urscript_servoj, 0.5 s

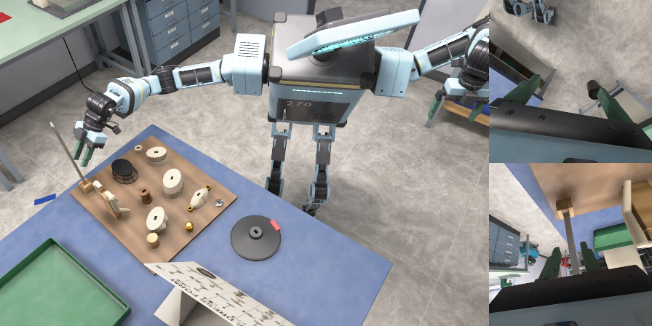R joints 13 73 39 81 -121 68 -167, 450 -786 153, 56 -38 -74, 56 83 0, 38. L joints 52 120 7 122 132 -100 31, 292 401 334, 0 0 -100, 0 100 0, 110. Torso joints 389. Base. Camera 1191 -132 1092, -64 -8 -76, -12 99 0
servoj([0.2307, 1.2716, 0.6787, 1.4065, -2.1096, 1.1784, -2.9111]) # right
rq_move(168) # right
servoj([0.9130, 2.0984, 0.1191, 2.1348, 2.2978, -1.7462, 0.5491]) # left
rq_move(0) # left
set_torso([0.389])
set_base([0.000, 0.000, 0.0000])

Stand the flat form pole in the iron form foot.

servoj([0.3568, 1.3432, 0.3658, 1.2612, -2.0383, 0.9862, -2.8903]) # right
set_base([0.000, 0.000, -0.0001])
